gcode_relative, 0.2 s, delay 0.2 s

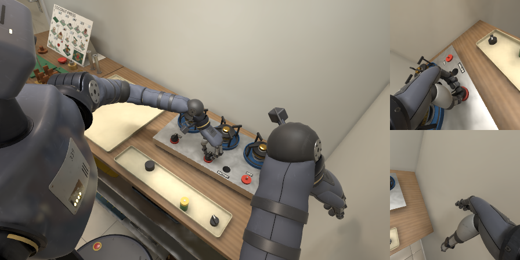R 608 -59 432, 0 0 -100, 100 0 0, 96, tips 15 -12 123, 21 106 124, 4 106 125, -13 107 122, -28 104 102. L 493 335 99, 0 0 -100, -82 57 0, 22, tips 15 -28 125, 24 -65 126, 6 -66 125, -10 -41 65, -21 -39 59. Base. Camera 323 -285 871, 10 70 -71, 99 -6 9

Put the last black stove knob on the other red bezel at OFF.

T2 G91 G1 X0.6 Y-1.5 Z18.4 A0.0 B0.0 C0.5 S23.8
T2 M100 (thumb) 0.0 1.1 0.0
T2 M100 (index) 0.0 -1.0 0.0
